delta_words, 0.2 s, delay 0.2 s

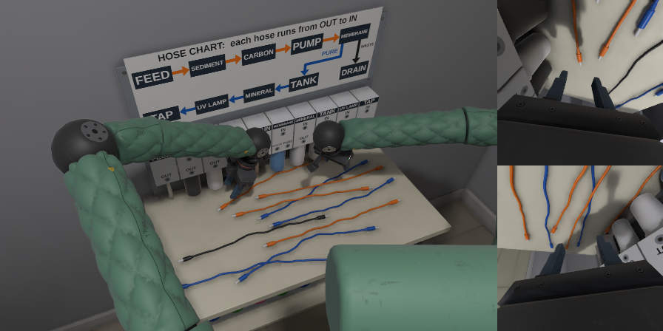R 263 904 898, 28 88 37, -80 0 61, 60. L -83 939 824, -39 92 -3, 36 13 -92, 47. Camera 1827, -2 71 70, 100 3 0

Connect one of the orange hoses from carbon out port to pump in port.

R left 25 down 34 away 26 tipaway 1 cw 6 tipright 1 L left 8 down 53 away 7 ccw 13 tipleft 3
